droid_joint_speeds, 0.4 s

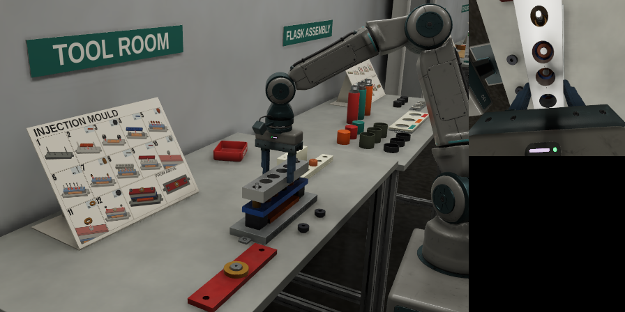R joints 44 21 59 110 -20 61 -61, 492 41 115, -1 1 -100, 100 -8 -1, 58. Torso joints 429. Base. Camera 48 1138 566, 44 -84 -32, -89 -46 0

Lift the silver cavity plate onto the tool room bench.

[0.17, -0.20, 0.10, -0.20, 0.22, 0.30, -0.22, 0.57, 0.000, 0.000, 0.000, 0.000]
